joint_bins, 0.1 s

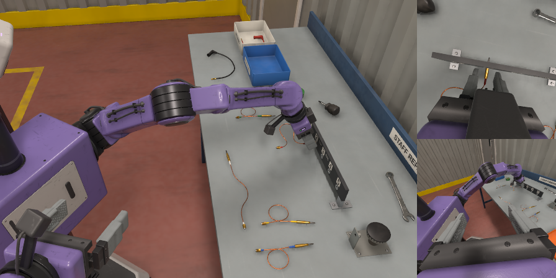R joints 114 53 104 98 139 85 -73, 386 -60 362, -26 90 -35, 96 28 2, 94. L joints 126 0 -57 79 76 -53 -19, 572 605 58, 39 29 -87, 59 -80 0, 36. Torso joints 605. Camera 706 -239 819, -37 63 -69, 87 50 -1

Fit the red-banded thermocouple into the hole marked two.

128 128 128 128 128 128 128 255 131 126 127 131 127 126 128 137 128
